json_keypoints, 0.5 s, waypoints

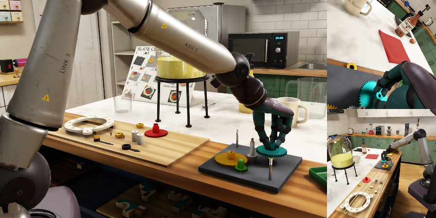R 635 119 69, 10 -4 -99, 97 21 9, 8, tips 15 34 124, 23 56 125, 6 57 125, -10 43 56, -22 42 51. Base. Camera 187 -543 359, 24 94 -25, 97 -26 -3
{"arm": {"points": [623.1, 123.7, 188.2, 621.7, 115.9, 67.7, 648.8, 121.6, 70.2], "thumb": [14.6, 33.7, 124.0], "index": [23.4, 56.2, 125.3], "middle": [6.3, 56.8, 125.2], "ring": [-9.9, 43.1, 56.1], "little": [-21.8, 42.0, 50.9]}, "base": [0.0, 0.0, 0.000]}

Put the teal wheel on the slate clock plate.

{"arm": {"points": [623.0, 123.7, 174.2, 625.5, 116.7, 54.0, 645.0, 120.8, 55.9], "thumb": [14.1, 43.1, 121.1], "index": [22.4, 51.5, 123.8], "middle": [5.9, 51.1, 123.1], "ring": [-10.1, 42.5, 55.8], "little": [-21.4, 42.0, 50.9]}, "base": [-0.4, 0.4, 0.000]}
